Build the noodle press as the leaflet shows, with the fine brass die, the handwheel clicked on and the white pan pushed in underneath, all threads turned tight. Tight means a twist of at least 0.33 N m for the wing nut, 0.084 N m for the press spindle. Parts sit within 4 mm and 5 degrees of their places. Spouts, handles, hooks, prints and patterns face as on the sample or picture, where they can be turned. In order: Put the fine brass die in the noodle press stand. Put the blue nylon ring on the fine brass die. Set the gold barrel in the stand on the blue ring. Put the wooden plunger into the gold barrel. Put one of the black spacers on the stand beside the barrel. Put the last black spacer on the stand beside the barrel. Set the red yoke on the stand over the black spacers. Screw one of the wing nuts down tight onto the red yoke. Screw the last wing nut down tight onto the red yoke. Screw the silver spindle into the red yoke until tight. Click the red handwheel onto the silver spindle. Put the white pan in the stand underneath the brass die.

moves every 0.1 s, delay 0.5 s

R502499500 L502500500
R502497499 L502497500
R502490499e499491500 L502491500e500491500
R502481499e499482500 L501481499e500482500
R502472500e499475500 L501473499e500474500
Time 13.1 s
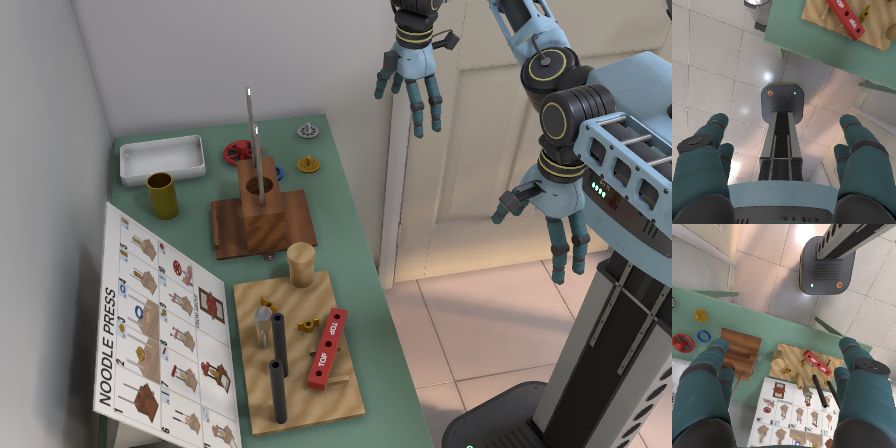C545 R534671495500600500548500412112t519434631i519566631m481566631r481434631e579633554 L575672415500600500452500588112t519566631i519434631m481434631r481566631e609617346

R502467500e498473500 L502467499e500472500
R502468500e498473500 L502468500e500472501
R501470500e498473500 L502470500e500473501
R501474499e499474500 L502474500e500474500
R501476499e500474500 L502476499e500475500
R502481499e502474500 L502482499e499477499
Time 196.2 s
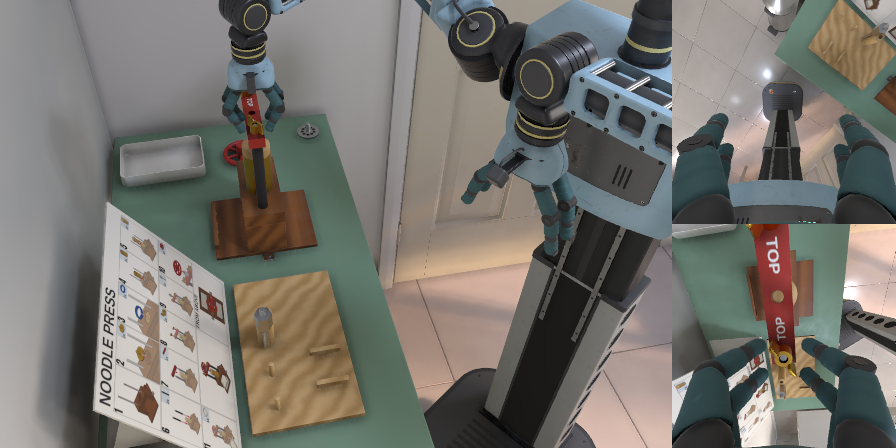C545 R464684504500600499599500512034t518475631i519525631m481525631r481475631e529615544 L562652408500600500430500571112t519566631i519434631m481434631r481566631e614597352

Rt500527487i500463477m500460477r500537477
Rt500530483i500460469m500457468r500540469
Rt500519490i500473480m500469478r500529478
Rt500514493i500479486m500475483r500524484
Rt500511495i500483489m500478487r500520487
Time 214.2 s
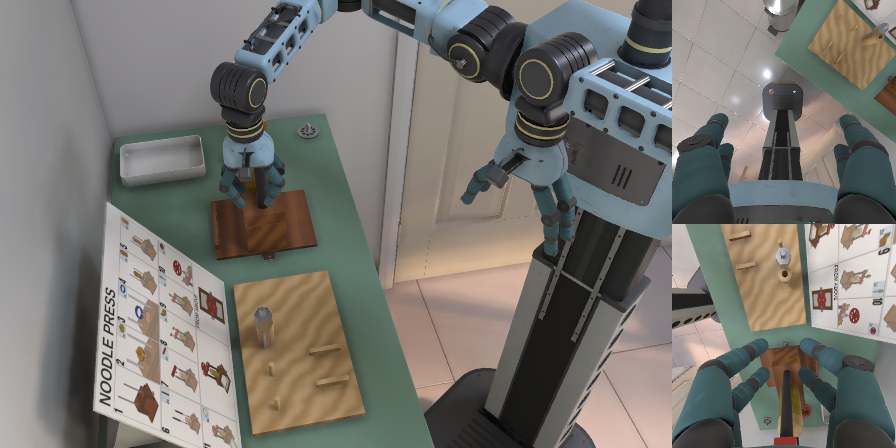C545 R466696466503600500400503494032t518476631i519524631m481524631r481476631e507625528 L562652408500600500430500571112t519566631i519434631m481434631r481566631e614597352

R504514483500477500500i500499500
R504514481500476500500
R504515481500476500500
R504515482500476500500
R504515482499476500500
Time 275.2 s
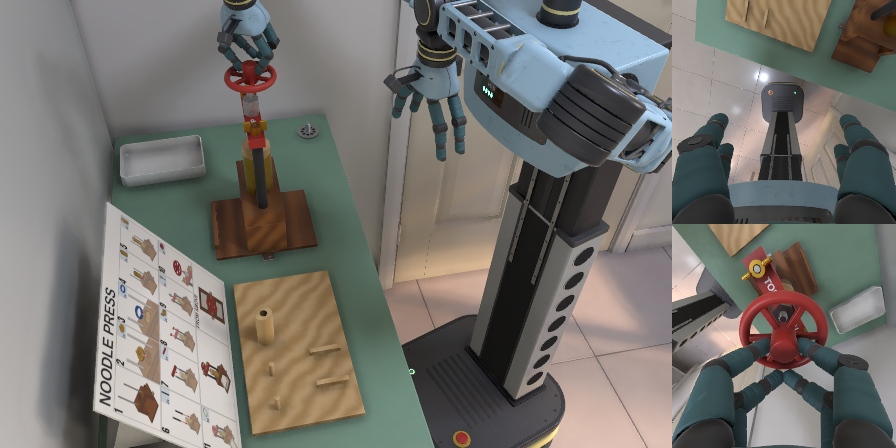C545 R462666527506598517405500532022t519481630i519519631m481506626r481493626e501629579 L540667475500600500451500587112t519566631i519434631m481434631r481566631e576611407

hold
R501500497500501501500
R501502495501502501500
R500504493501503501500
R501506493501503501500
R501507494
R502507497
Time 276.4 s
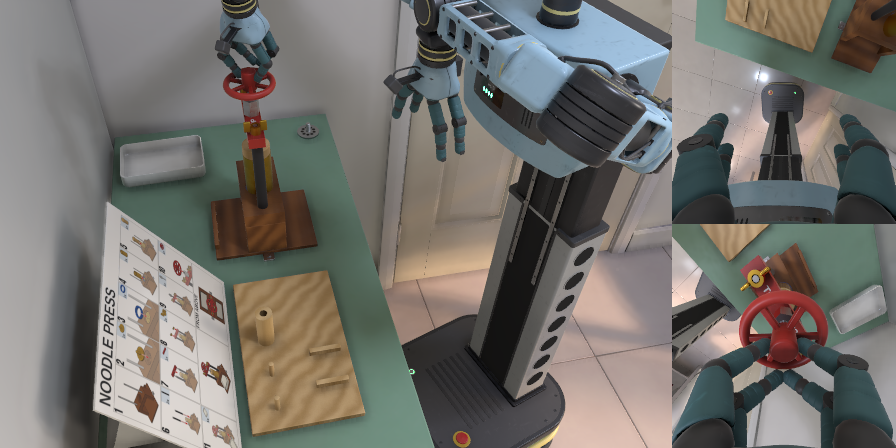C545 R462669524506598518407499536022t519481630i519519631m481506626r481493626e500629578 L540667475500600500451500587112t519566631i519434631m481434631r481566631e576611407

R502505499
hold
hold
hold
R502500500
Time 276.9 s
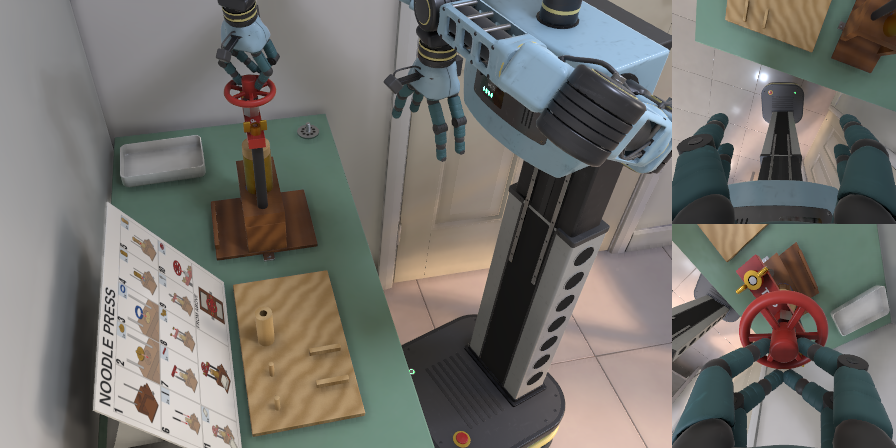C545 R462673524506598518407499536022t519481630i519519631m481506626r481493626e500631578 L540667475500600500451500587112t519566631i519434631m481434631r481566631e576611407

R502502500
R502504500
R502507500
R501509500t500510497i500480492m500496498r500505498
R501511500m500495498
R501511500t500511497i500478491m500493497r500507497
R501512500t500512495m500492496r500508496
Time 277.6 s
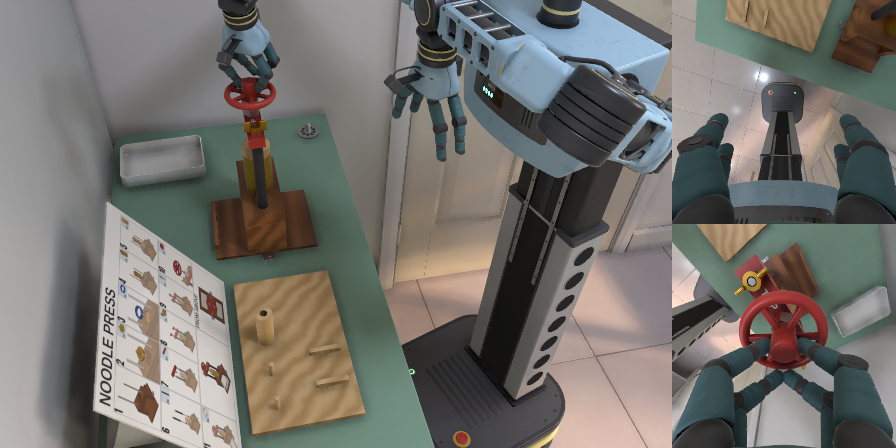C545 R462674524505598517407499536022t519481630i519519631m481506626r481493626e500631578 L541667475500600500451500587112t519566631i519434631m481434631r481566631e576611407

Ri500477491
Rt500513496
R501510500t500515495i500473489m500489494r500512494
Rt500517494i500470487m500486492r500515492
Ri500470486
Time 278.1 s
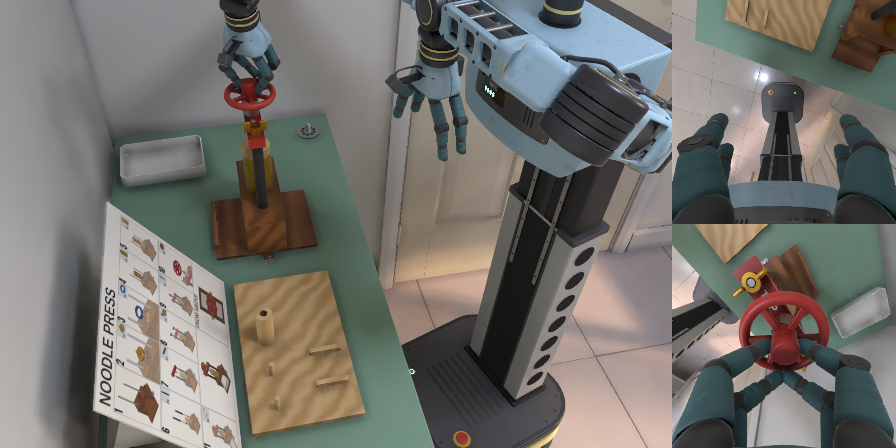C545 R462675524504599516407498536021t518482629i519520630m481505626r481493626e500632579 L541667475500600500451500587112t519566631i519434631m481434631r481566631e575611407

hold
Ri500471487r500513493
R501511500
R501512500
R501513500
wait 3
R500510500t500512496i500475491m500491495r500508496
R500508500t500509498i500479494m500495498r500504498
R500503500t500507499i500482495m500498499r500501499
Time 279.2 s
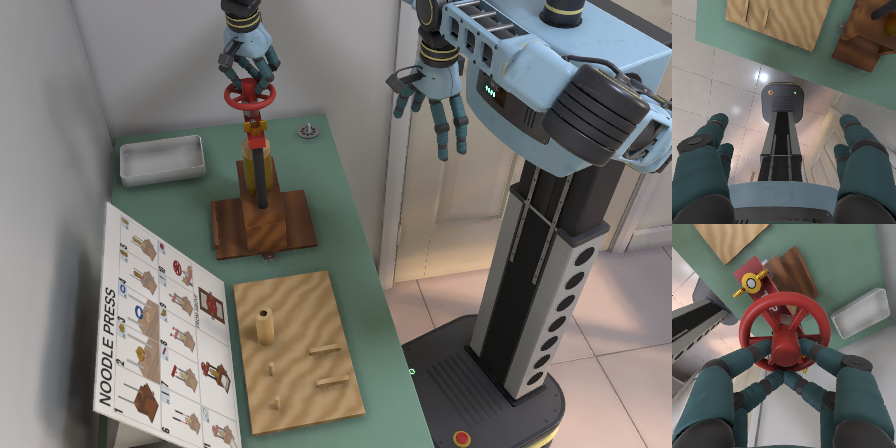C545 R462675524504599516407498536021t518483628i519520629m481505626r481494626e500632579 L541667475500600500451500587112t519566631i519434631m481434631r481566631e575611407

R501499500t501506499i500485496m500500499r500499500
R501497500t501506499i500486496m500501500r500499500
R501495500t500506499i500488497m500502501r500498501
R502496500t500505499i500489498m500502501r500498501
Ri500491498m500503501r500498501
Rr500498501
hold
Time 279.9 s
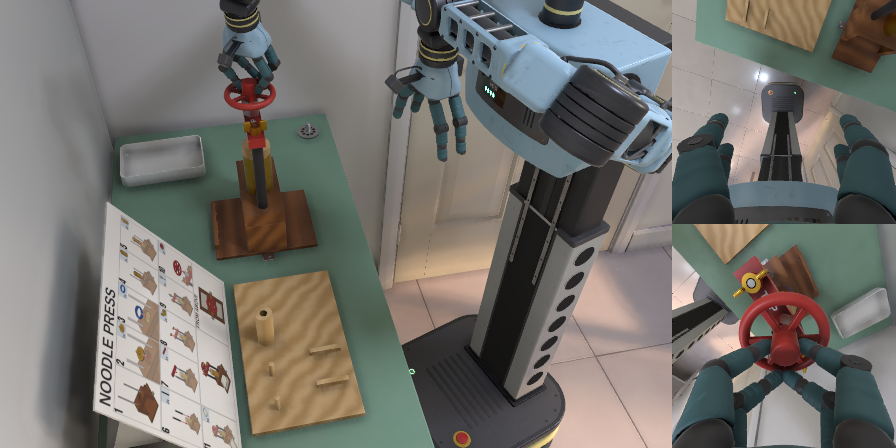C545 R462675524505599516407498536022t518482629i519520630m481506626r481492627e500632579 L541667475500600500451500587112t519566631i519434631m481434631r481566631e576611407

hold
Rt500503499i500496499
Rt499500500i500499500m500499500r500501500
Rt500498500i500502500m500502500r500498500
Rt500496500i500504500m500504500r500496500
Rt500493500i500506499m500511501r500490501
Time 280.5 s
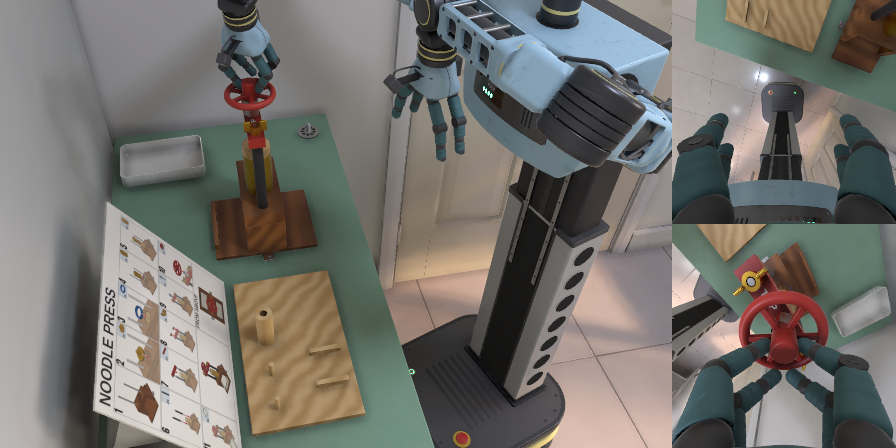C545 R462674524506598518407499536024t519480630i519520631m481510627r481489628e500631578 L540667475500600500451500587112t519566631i519434631m481434631r481566631e576611407

Rt500496500m500513502r500488502
Rt500498501i500503500m500511503r500489503
Rt500499501m500508503
Rr500496501
Rm500503501r500497500
Rr500498500
hold
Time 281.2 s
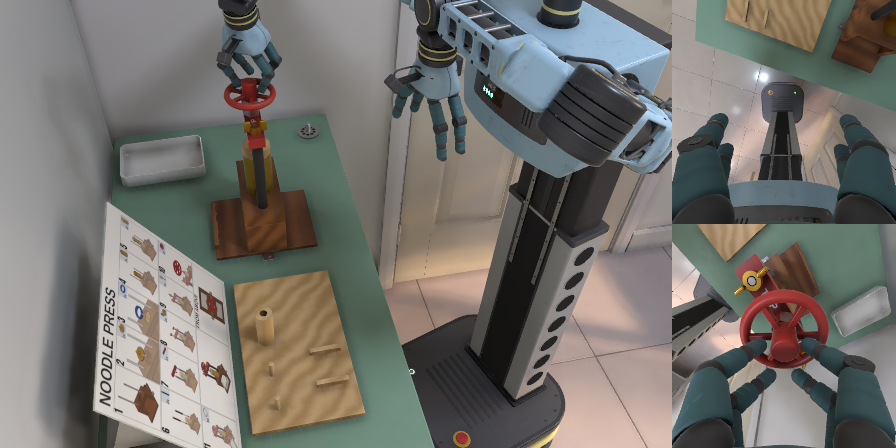C545 R462674524506598518407499536036t518474630i519526631m481520629r481480629e500631578 L540667475500600500451500587112t519566631i519434631m481434631r481566631e576611407

hold
R502497500
R501493500
R500486505500499501500
R498482512500497502500t500501500i500499500m500499500r500501500
R494484526500495504500
R488491538500493505500r500500501e512502523
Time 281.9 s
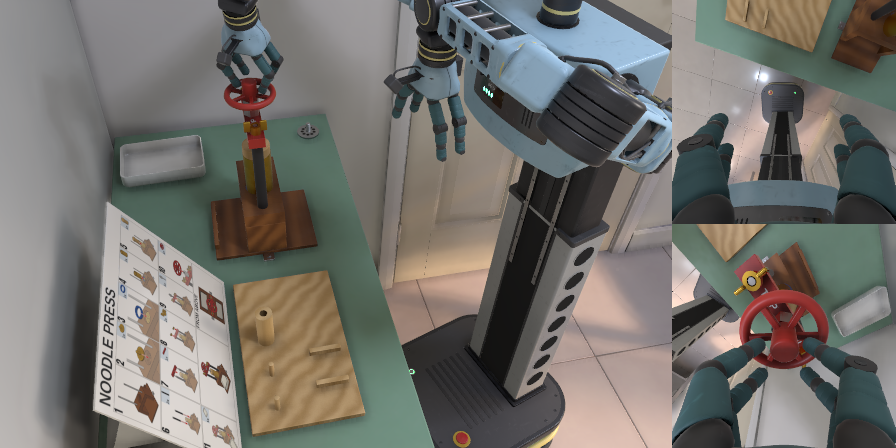C545 R462674524506598518407499536038t518473631i519527631m481526631r481474631e500631578 L540667475500600500451500587112t519566631i519434631m481434631r481566631e576611407

R480505546500491507500t500505499i500494499m500494499r500505499
R474518548500490508500t500502500i500497500m500498500r500502500
R470532544500489508500t500505499i500494499m500493499r500507499
R469541539499489508500t500501500i500500501m500499500r500501500
R470548534499489509500m500501500
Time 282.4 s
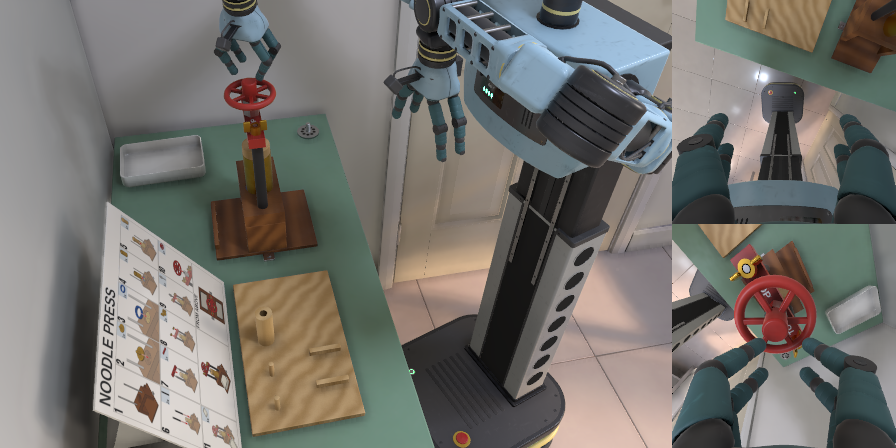C545 R460669531501598517405496531036t518474631i519527631m481525631r481474631e502631583 L540667475500600500451500587112t519566631i519434631m481434631r481566631e576611407

R472552531499489509500i500500501m500501500r500500501
R474556528498489509500i500499500m500501500
R475558526498489509500
R476559525497489509500t500504499i500493498m500494499r500506498
R477560523497489509500t501500500i500499499m500500501r500501499
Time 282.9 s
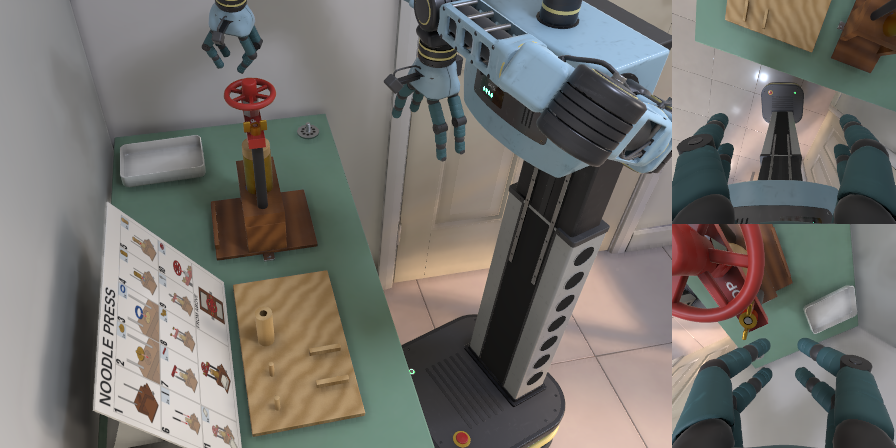C545 R447681549488598515402486517028t518478631i519523631m481521631r481478631e508639594 L540667475500600500451500587112t519566631i519434631m481434631r481566631e576611407

R478560522497489509500t500505499i500492498m500493498r500509497
R479561522497489509500t500501501i500500501m500500501r500500501
R480561522497489508500t500504499i500494499m500493498r500506499e497509498
R480561522496489508500t500499501i500502501m500502501r500497501e493508493
R480561522496489508500t500500501i500501501m500501501r500498501e489509488
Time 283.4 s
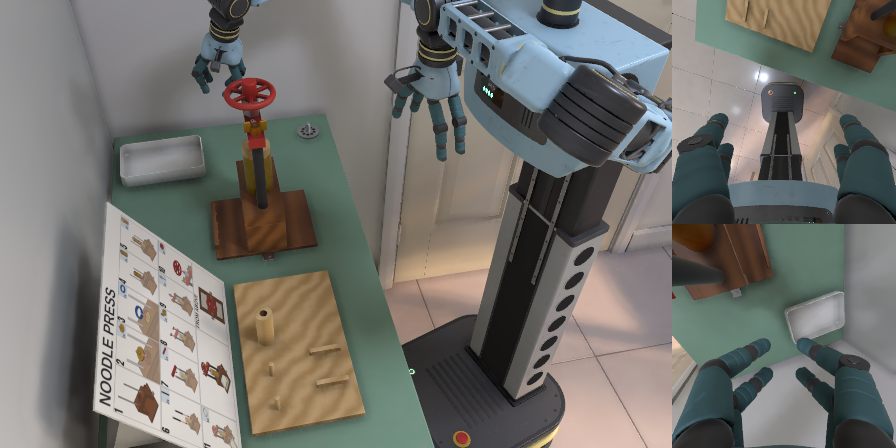C545 R436706561475596509403475502023t519480630i519519630m481519631r481481630e512646599 L540667475500600500451500587112t519566631i519434631m481434631r481566631e576611407

R480561522495490509500t500499501i500501501m500501501r500498501
R481558521496490508500t500504499i500495499m500494499r500505499
R483553520496491508500t500502500i500499500m500499500r500501500
R487541515497493506500t500501500r500499500
R491528510498496505500r500498501
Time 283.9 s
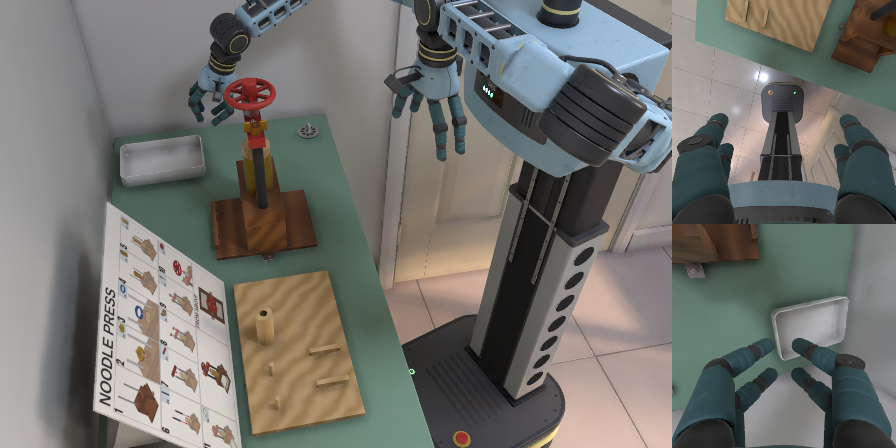C545 R427729569465594501407466490018t519482631i519517630m481517630r481484630e512649599 L540667475500600500451500587112t519566631i519434631m481434631r481566631e576611407

R496515505
Ri500501500m500501500
hold
hold
hold
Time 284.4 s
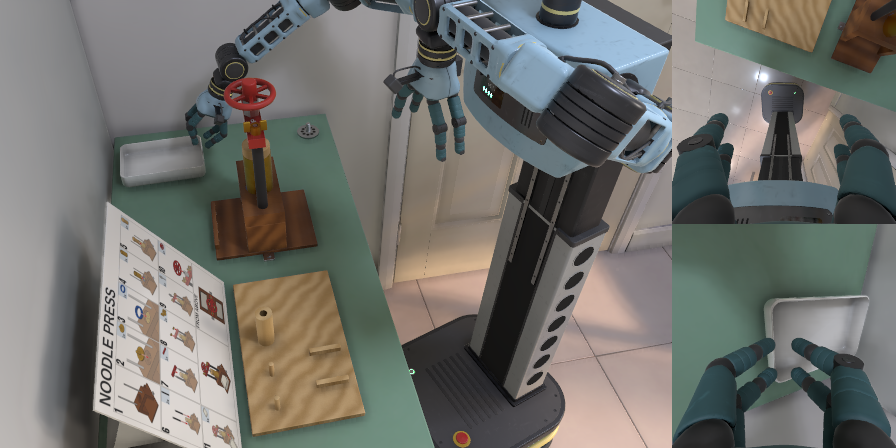C545 R419752578457590491413456480016t519483631i519516631m481516631r481484631e506659590 L540667475500600500451500587112t519566631i519434631m481434631r481566631e576611407

R502501499
R502504498
R503509498
R503513498
R503516499
R502516499t500505500i500495500m500495500r500505500
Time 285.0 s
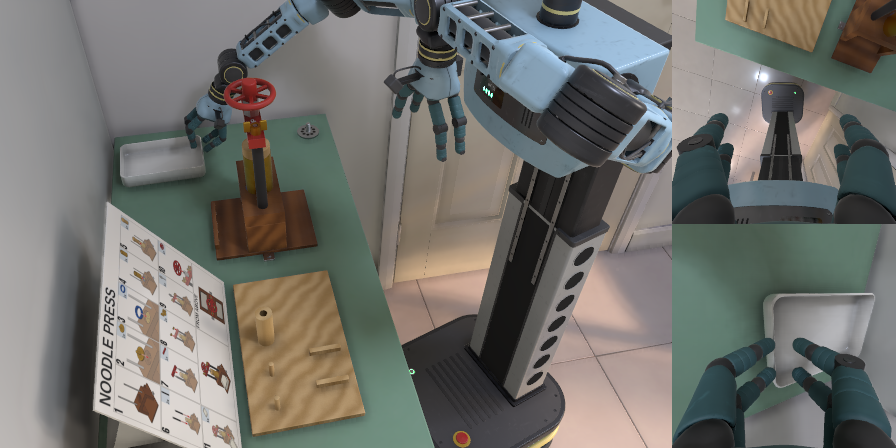C545 R418754578456589490413455479017t519483631i519517631m481517631r481483631e505660589 L540667475500600500451500587112t519566631i519434631m481434631r481566631e576611407

R502513499
R502508499t500505500r500506500
R502504499t500501500i500499500m500499500r500502500
Rt500507497i500490496m500490496r500510496
Rt500502500i500497500m500497500r500502500
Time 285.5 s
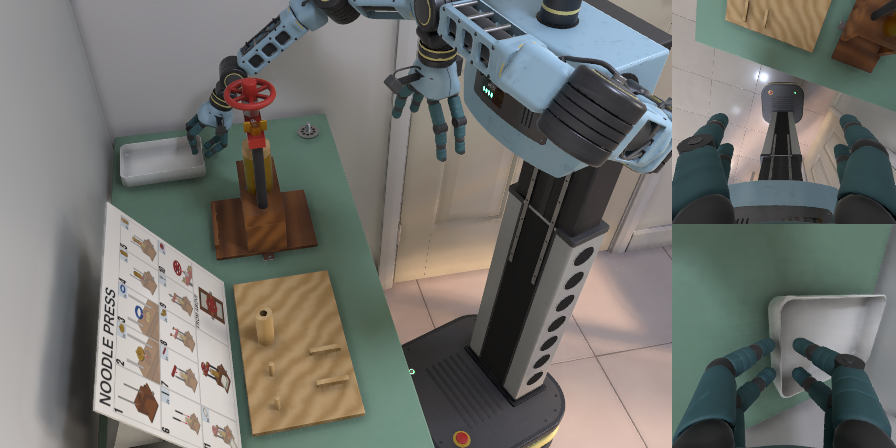C545 R419760578456589490413455479015t519484631i519516631m481516631r481484631e504664586 L540667475500600500451500587112t519566631i519434631m481434631r481566631e576611407

Rt500508497i500488495m500488495r500513494
Rt500519489i500472482m500472482r500529481
Rt500529480i500460466m500460466r500541465
Rt500528480i500460465m500460465r500540465
Rt500526482
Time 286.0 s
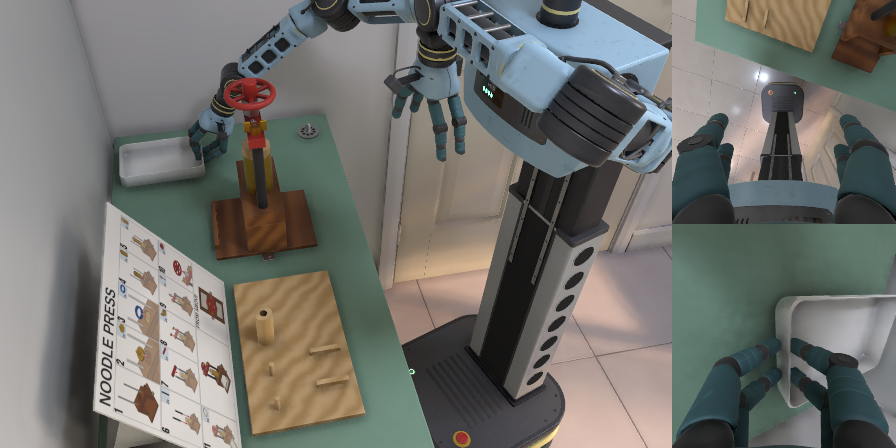C545 R418763578456589490413455480002t519491630i519509630m481510630r481491630e504666585 L540667475500600500451500587112t519566631i519434631m481434631r481566631e576611407

Ri500462467m500462467
hold
hold
hold
hold
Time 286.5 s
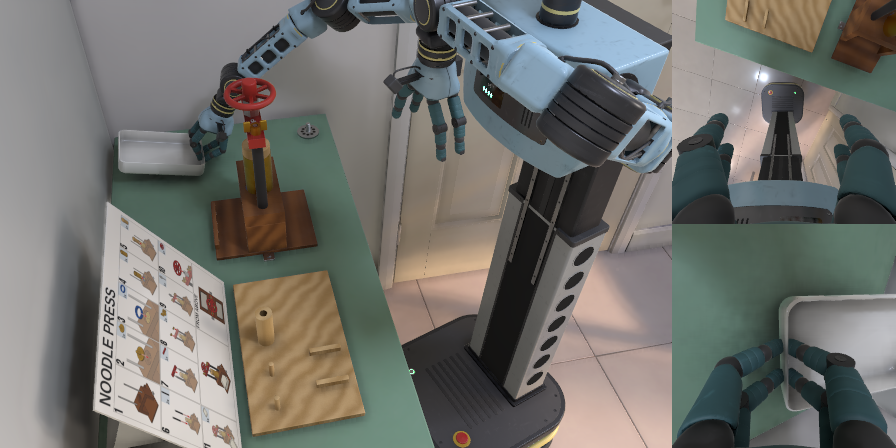C545 R418763578456589490413455479000t519494629i519506629m481507629r481494629e504666585 L540667475500600500451500587112t519566631i519434631m481434631r481566631e576611407

R502497500
hold
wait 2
R502496499
R502493499
R502488499
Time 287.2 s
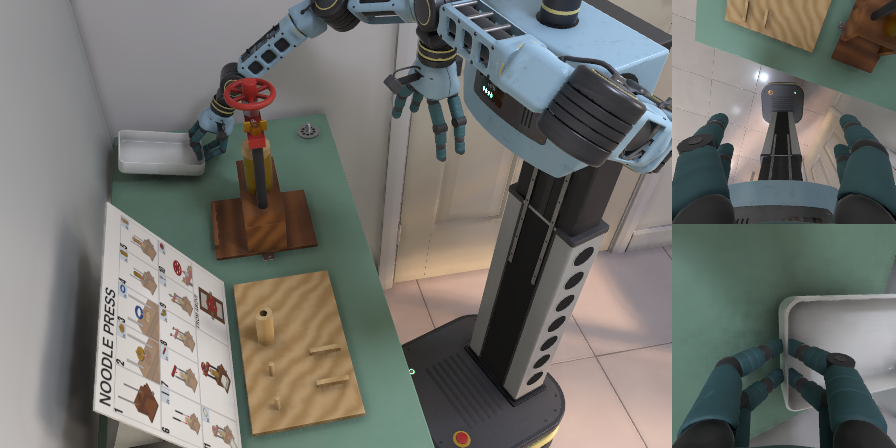C545 R418762578456589490413455479000t519494629i519506629m481507629r481494629e504666585 L540667475500600500451500587112t519566631i519434631m481434631r481566631e576611407

R502484500
R503480498
R506479496
R514479491e506479515
R521482486499500500500e510480518
R524487484e511484517
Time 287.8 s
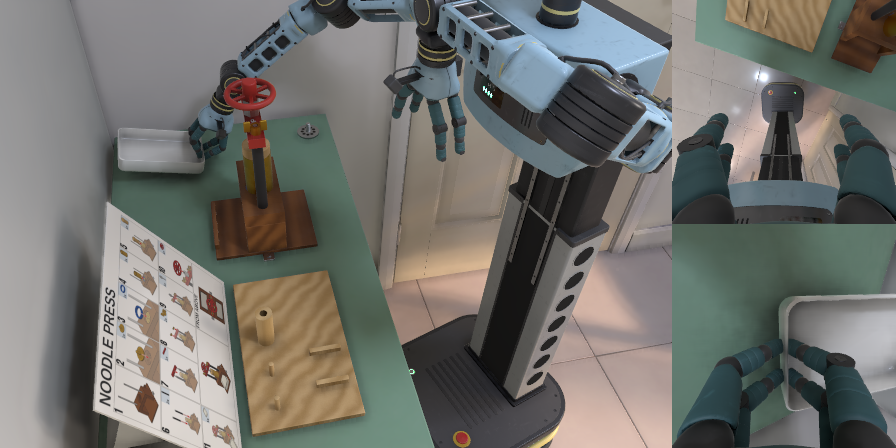C545 R418760578456589490413455479000t519494629i519506629m481507629r481494629e504665586 L540667475500600500451500587112t519566631i519434631m481434631r481566631e576611407

R521491485e509492513
R514495490
hold
hold
hold
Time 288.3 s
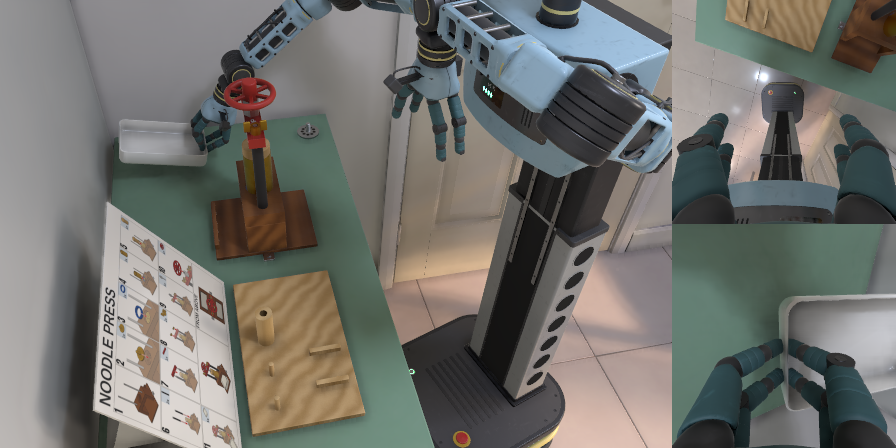C545 R422753575456589490413455480000t519494629i519506629m481507629r481494629e507658592 L540667475500600500451500587112t519566631i519434631m481434631r481566631e576611407

hold
hold
B497501500
R502498500500500501500 B489504500
B477508500
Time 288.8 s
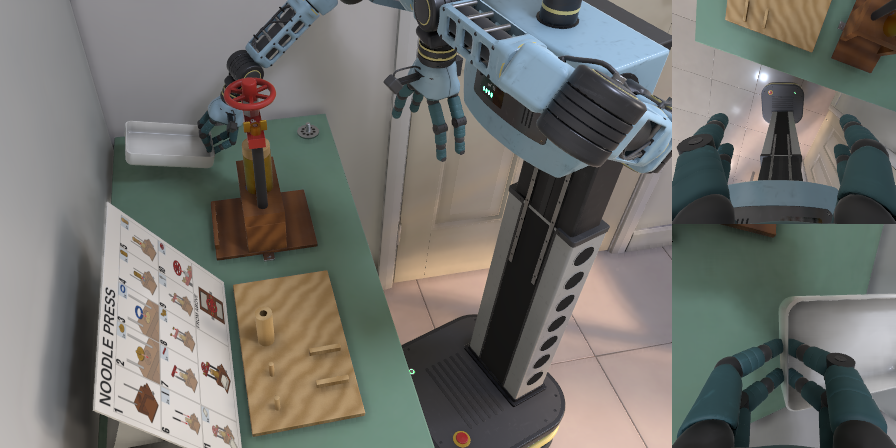C545 R426751571456589490413455480000t519494629i519506629m481507629r481494629e509655595 L540667475500600500451500587112t519566631i519434631m481434631r481566631e576611407

R505496500 B464512500
B454515500
B445518499
B440520499
B437521500
B437520500
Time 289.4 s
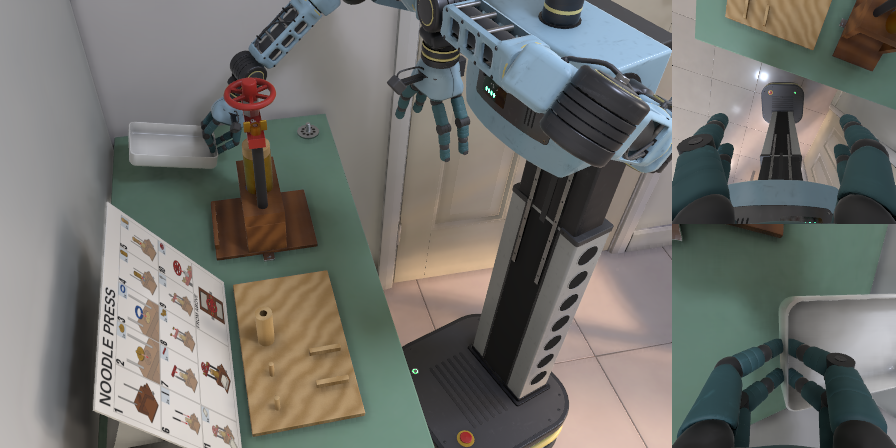C545 R430752572456589490413455480000t519494629i519506629m481507629r481494629e514655596 L543667475501600500451500587112t519566631i519434631m481434631r481566631e580611408

B439520500
B444518499
Rm500462466 B451516499
B461513500
B472510500
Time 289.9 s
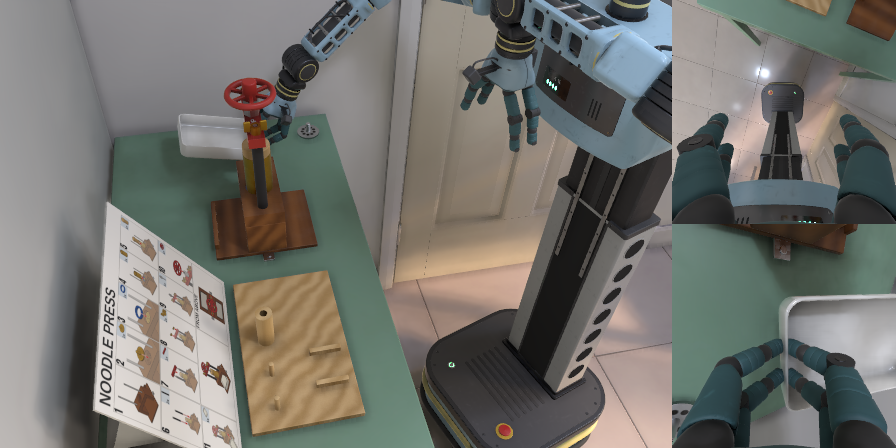C545 R464751579455589490413454480000t519494629i519506629m481507629r481494629e550655603 L578667482500600500451500587112t519566631i519434631m481434631r481566631e616611415

B485505500
hold
hold
hold
hold
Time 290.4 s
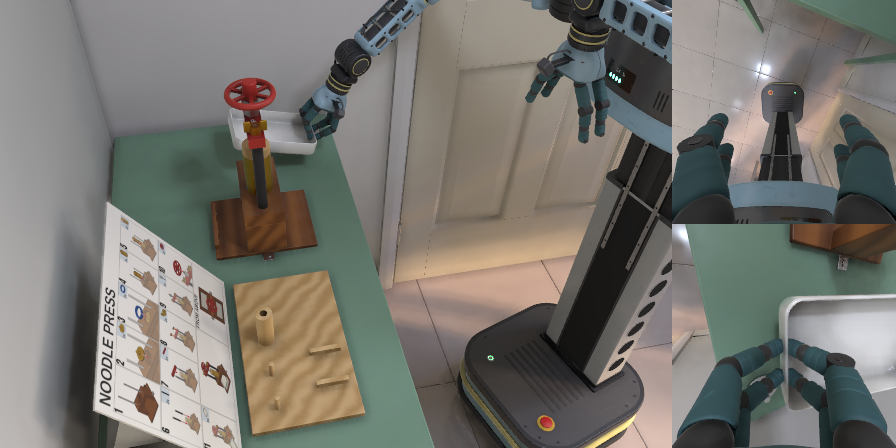C545 R489751584455589490413454480000t519494629i519506629m481507629r481494629e571655607 L603667487500600500451500587112t519566631i519434631m481434631r481566631e637611419

hold
hold
hold
hold
hold
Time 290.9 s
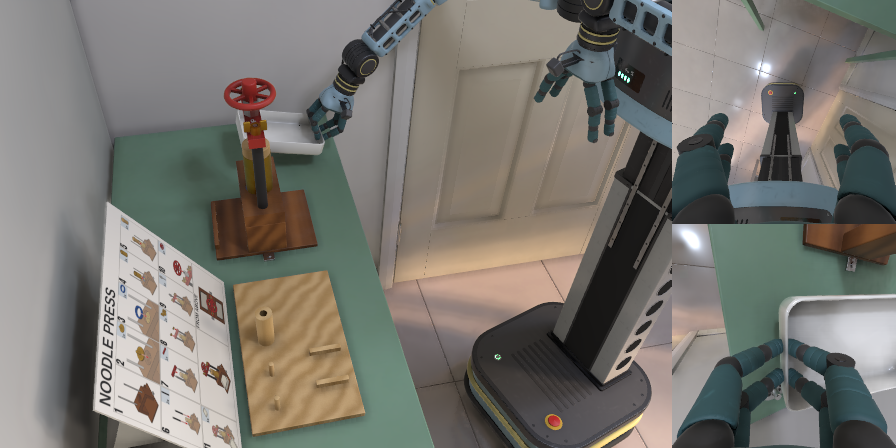C545 R492752584456589490413455480000t519494629i519506629m481507629r481494629e575655608 L605667488501600500451500587112t519566631i519434631m481434631r481566631e641611420

R507498498
R517497495500501499500
R533495490501501497500
R545495485501501495500
R553495478502501494500
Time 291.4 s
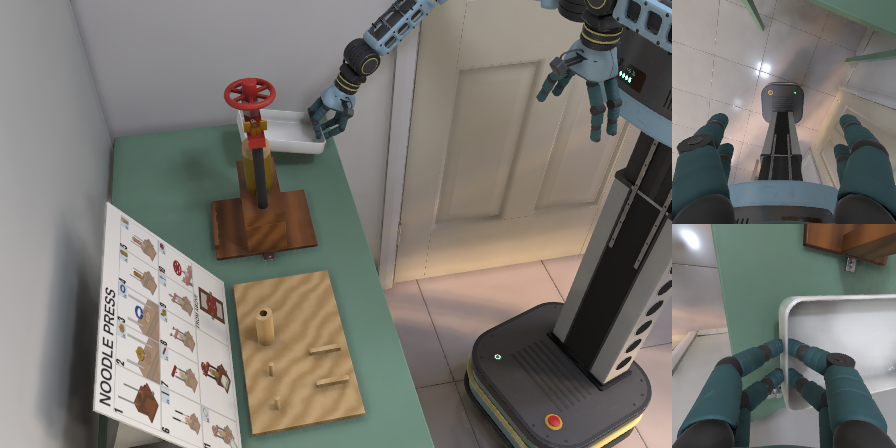C545 R493751585455589490413454480000t519494629i519506629m481507629r481494629e575655608 L606667488500600500451500587112t519566631i519434631m481434631r481566631e641611420

R555496471502502494500
R549497461502502494500
R541500453501502493500
R531502444501501493500
R523504439501501492500e470503470
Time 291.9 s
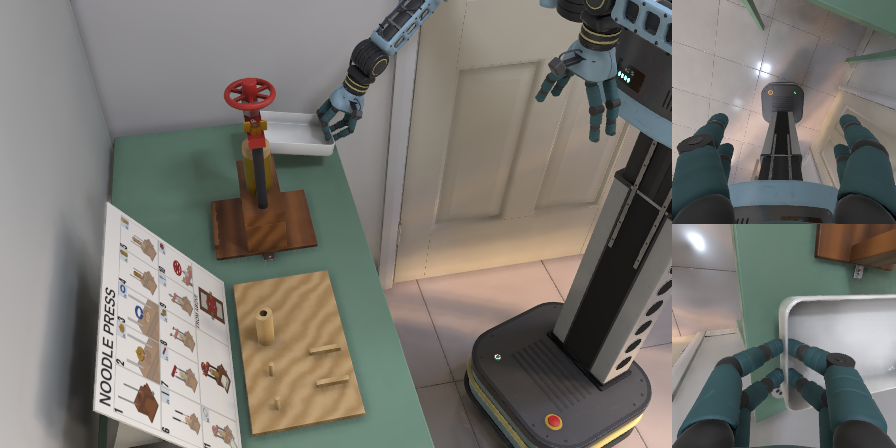C545 R501751582458590491412457481000t519494629i519506629m481507629r481494629e579654613 L606667488500600500451500587112t519566631i519434631m481434631r481566631e641611420

R517506435501502493500e465504461
R513508436502502493500e464506454
R510509437501502493500e467508451
R507509442501501494500e472507452
R504507454500501495500
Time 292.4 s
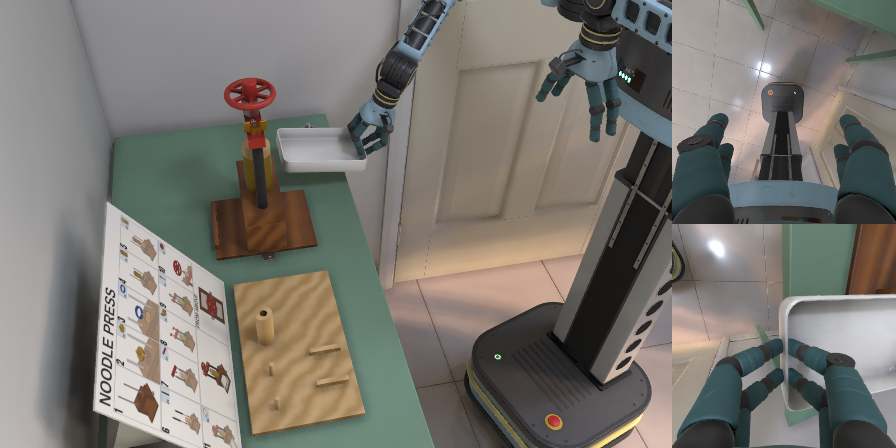C545 R520750563467594494407467482000t519494629i519506629m481507629r481494629e578654611 L606667488500600500451500587112t519566631i519434631m481434631r481566631e641611420

R502505468
R502502482
R502500492500500500500
hold
R501499500
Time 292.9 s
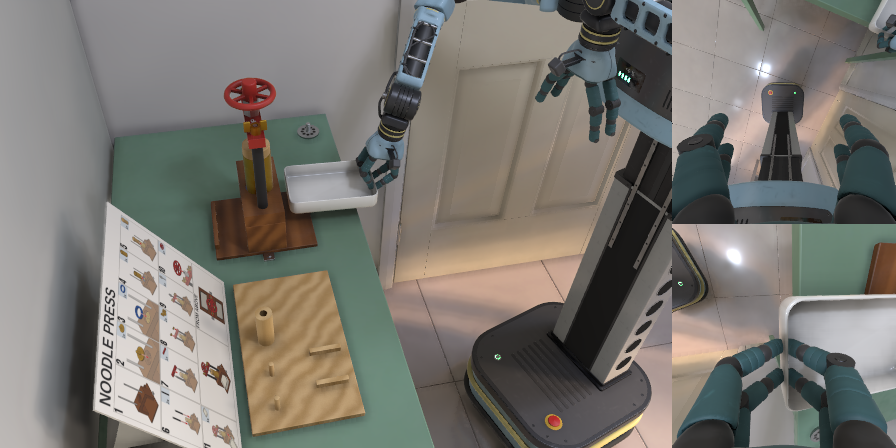C545 R524754539477597497404477484000t519494629i519506629m481507629r481494629e567656596 L606667488500600500451500587112t519566631i519434631m481434631r481566631e641611420

hold
hold
hold
hold
R501499501t500525483m500461465
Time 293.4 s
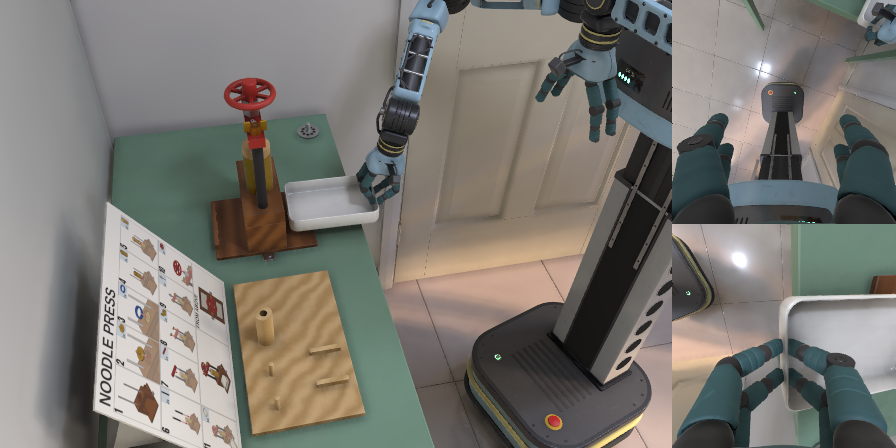C545 R525756531480598498403479485000t519494629i519506629m481507629r481494629e563657588 L606667488500600500451500587112t519566631i519434631m481434631r481566631e641611420

hold
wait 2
R500501500
R498503500
R494506500500499501500
R491508499
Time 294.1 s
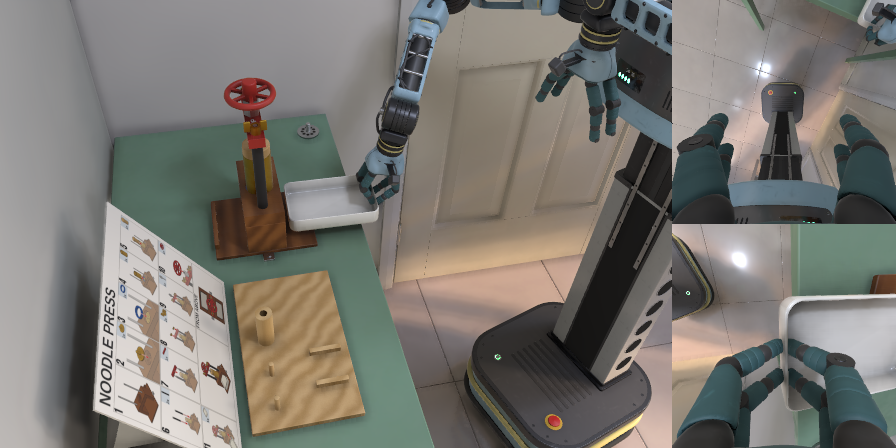C545 R524756531479598498403479484000t519494629i519506629m481507629r481494629e563657589 L606667488500600500451500587112t519566631i519434631m481434631r481566631e641611420

R487507499
R486505498
R484502497
R482501496
R477500495
R472499494
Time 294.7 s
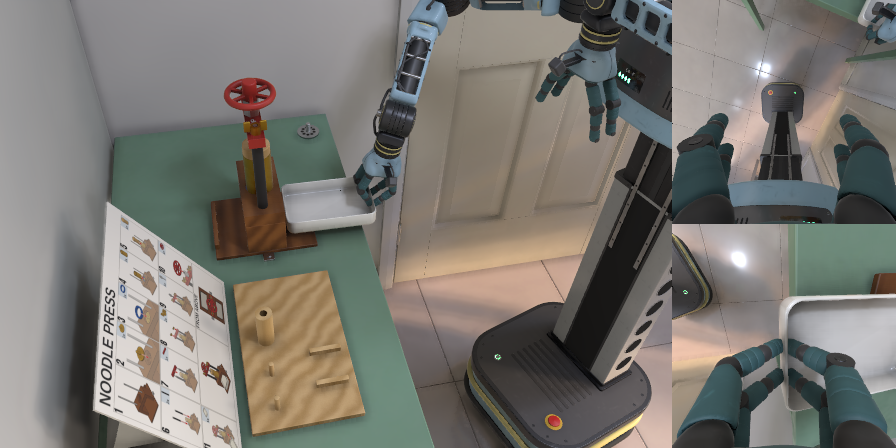C545 R522758531479598498404479484000t519494629i519506629m481507629r481494629e563658587 L606667488500600500451500587112t519566631i519434631m481434631r481566631e641611420

R467499493
R464499492
R463499492
R462499492
R462499492
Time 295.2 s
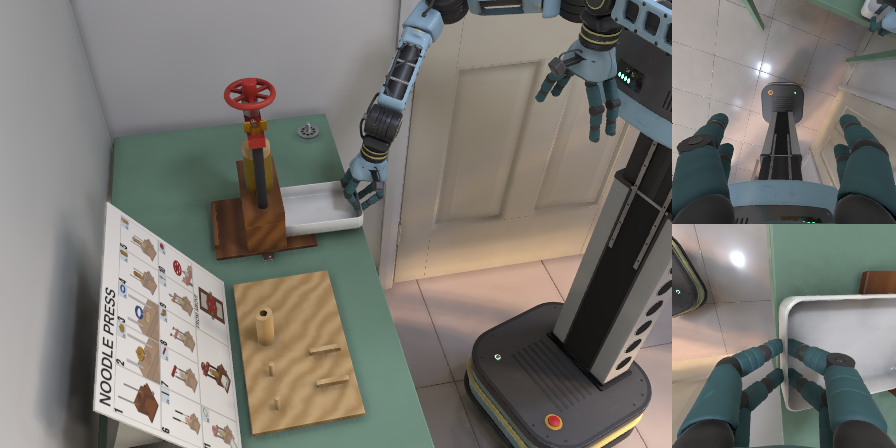C545 R515760530479598497404479484000t519494629i519506629m481507629r481494629e562661582 L606667488500600500451500587112t519566631i519434631m481434631r481566631e641611420

R465499492
R470500494
R478500495
R489500498e514519451
R497500499e510510470
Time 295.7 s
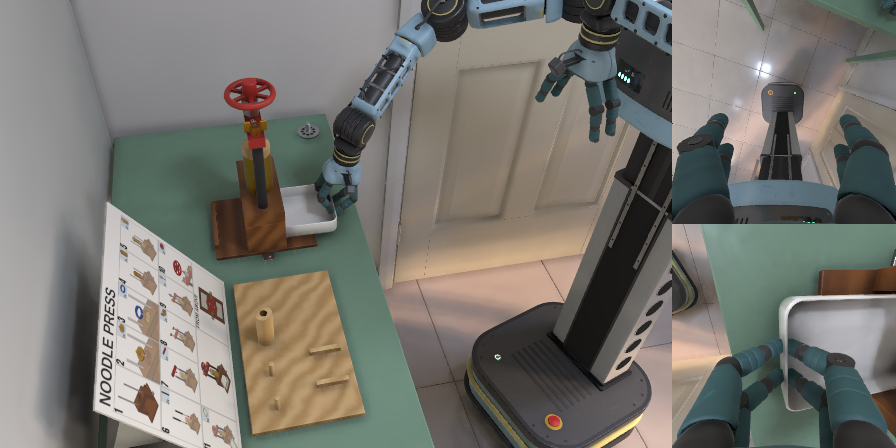C545 R497760527480598498403480484000t519494629i519506629m481507629r481494629e560667568 L606667488500600500451500587112t519566631i519434631m481434631r481566631e641611420

Re505504488
hold
hold
hold
hold
